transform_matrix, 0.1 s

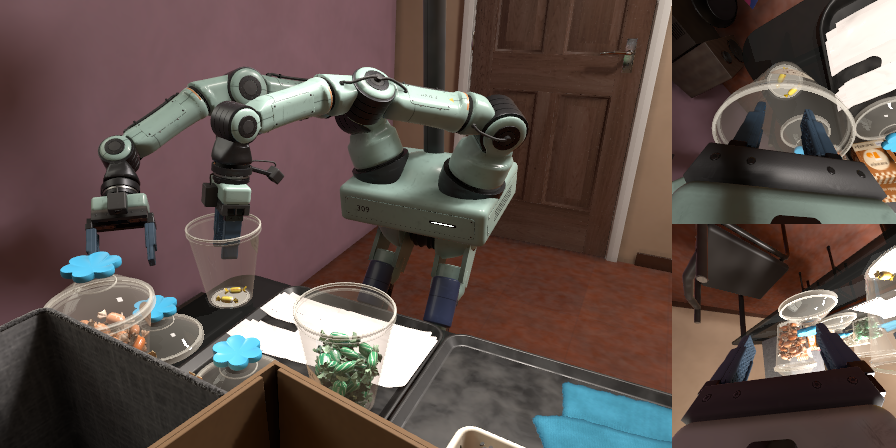R 606 -295 98, 54 54 -64, -71 70 0, 86. L 490 -157 110, 15 -9 -98, 57 82 2, 50. Camera 1146 466 522, -79 -47 -39, -51 86 -1
right matrix: -0.448 -0.711 0.543 0.606 -0.457 0.704 0.544 -0.295 -0.768 -0.005 -0.640 0.098; gripper: 0.086
left matrix: -0.806 0.571 0.153 0.490 0.565 0.821 -0.085 -0.157 -0.174 0.017 -0.985 0.110; gripper: 0.050

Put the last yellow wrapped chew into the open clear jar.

right matrix: -0.450 -0.710 0.542 0.606 -0.457 0.704 0.543 -0.295 -0.767 -0.004 -0.642 0.098
left matrix: -0.807 0.571 0.152 0.478 0.565 0.821 -0.085 -0.149 -0.173 0.018 -0.985 0.170
